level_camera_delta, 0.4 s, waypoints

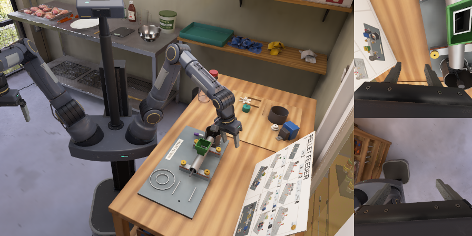R -609 660 783, 0 100 0, -100 0 -10, 110. L 276 779 824, 29 95 -6, -65 24 72, 55. Base. Camera 910, 3 62 78, 100 -5 0

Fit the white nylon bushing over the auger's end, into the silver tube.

R496502495501500500500 L496499495500500500500 B472515533
